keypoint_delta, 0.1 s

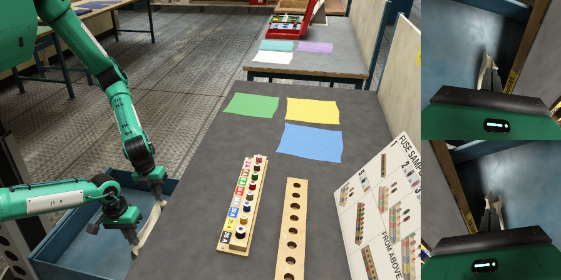R -258 783 660, 25 97 -7, -93 26 26, 2. L -204 782 850, 25 96 -8, 93 -27 -27, 2. Base. Camera 1555, -1 54 84, 100 3 0

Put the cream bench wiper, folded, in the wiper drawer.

R491509502497502502505500500 L492510503495501501504499498 B500500500
